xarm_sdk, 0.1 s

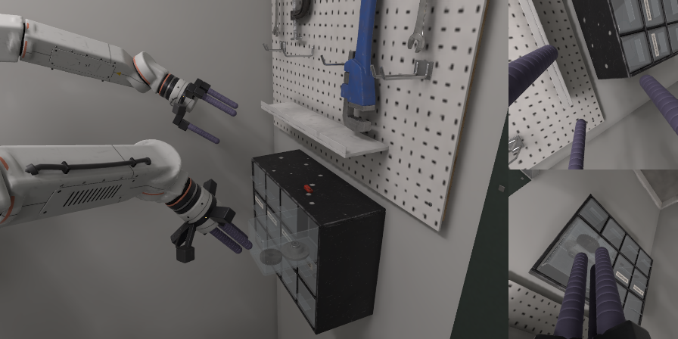R 794 -146 1124, 61 0 -79, -79 0 -61, 14. L 869 174 1292, 78 -33 -53, -53 11 -84, 116. Camera 622 -721 1553, 30 86 -41, 94 -35 -4
right.set_servo_cartesian([793.6, -146.3, 1124.2, -142.1, 0.2, -90.0])
right.set_gripper_position(101)
left.set_servo_cartesian([869.1, 174.2, 1291.6, -122.3, -4.8, -109.7])
left.set_gripper_position(850)

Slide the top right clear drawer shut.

right.set_servo_cartesian([813.8, -146.1, 1121.5, -141.4, -0.1, -89.9])
left.set_servo_cartesian([868.8, 174.3, 1291.8, -122.3, -4.8, -109.7])
